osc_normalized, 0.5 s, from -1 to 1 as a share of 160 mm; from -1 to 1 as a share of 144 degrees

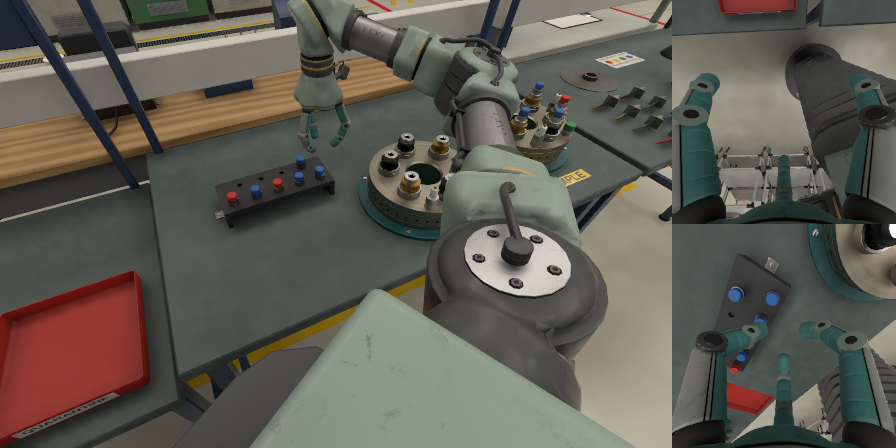R 461 -524 175, 0 0 -100, -89 45 0, 42, tips 0 -29 147, 25 14 147, -25 14 146. L 356 127 364, 0 0 -100, 0 -100 0, 142, tips 0 82 147, 71 -41 147, -71 -41 147. Base. Head -53 49. Camera 73 -65 583, 39 -53 -75, -80 -60 0

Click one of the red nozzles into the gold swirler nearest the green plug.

[0.339, 0.357, -0.354, 0.000, 0.001, -0.006, 0.41, 0.000, 0.000, 0.000, 0.000, 0.000, 0.000, 0.000, 0.000, 0.000, -0.002, 0.000, 0.001, 0.000, 0.000, 0.000, -1.00, 0.000, 0.000, 0.000, 0.000, 0.000, 0.000, 0.000, 0.000, 0.000, 0.000, 0.000, 0.000, 0.000, 0.000]
